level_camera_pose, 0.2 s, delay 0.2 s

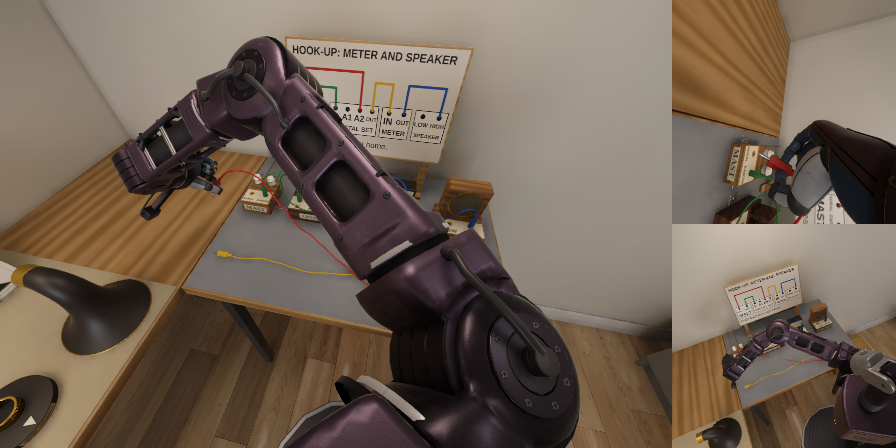R -267 397 465, 53 78 34, -55 1 83, 2, tips 15 27 90, 16 45 91, 5 38 52, -9 36 47, -18 35 42. Base. Head -46 49. Camera 559, 0 75 66, 100 0 0
R433599366553578534445501583002t500500500i500500500m500500500r500500500l500500500 B500500500 E500500

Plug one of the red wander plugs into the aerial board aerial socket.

R434599378555555563425500566000t502513493i503487493
